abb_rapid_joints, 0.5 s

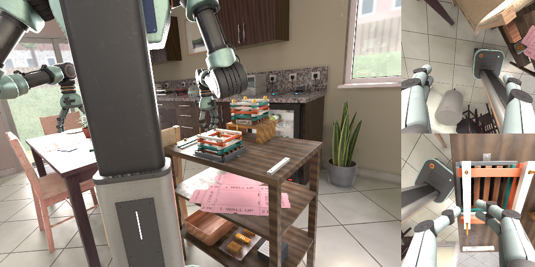R joints -25 13 125 11 -99 56, 278 -277 147, 0 -1 -100, 67 -75 0, 27, tips 0 -23 145, 12 21 147, -12 21 147. L joints -29 35 138 31 -102 116, 259 300 220, 0 0 -100, 0 -100 0, 126, tips 0 75 145, 12 -74 147, -12 -74 147. Torso joints 929. Base. Camera -712 -157 385, 96 -7 -26, -10 -99 -9
T_ROB_R: MoveAbsJ [-25.2,13.0,124.6,11.4,-98.9,55.6], vmax, fine, tool0;
T_ROB_R: g_MoveTo 26.7;
T_ROB_R: Set_thumb [0.0,-22.6,145.5];
T_ROB_R: Set_index [11.5,21.4,146.8];
T_ROB_R: Set_middle [-11.5,21.0,146.8];
T_ROB_L: MoveAbsJ [-28.9,35.3,137.9,31.2,-102.0,116.1], vmax, fine, tool0;
T_ROB_L: g_MoveTo 126.1;
T_ROB_L: Set_thumb [0.0,75.1,145.4];
T_ROB_L: Set_index [11.5,-74.1,146.5];
T_ROB_L: Set_middle [-11.5,-74.1,146.5];
Set_torso [928.7];
Set_base [0.0,0.0,0.0];

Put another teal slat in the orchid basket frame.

T_ROB_R: MoveAbsJ [-15.3,24.5,119.8,23.8,-102.3,43.1], vmax, fine, tool0;
T_ROB_R: g_MoveTo 22.5;
T_ROB_R: Set_thumb [0.0,-19.5,146.1];
T_ROB_R: Set_index [11.5,18.8,147.4];
T_ROB_R: Set_middle [-11.5,18.8,147.4];
T_ROB_L: MoveAbsJ [-29.1,35.9,137.9,31.6,-101.6,116.5], vmax, fine, tool0;
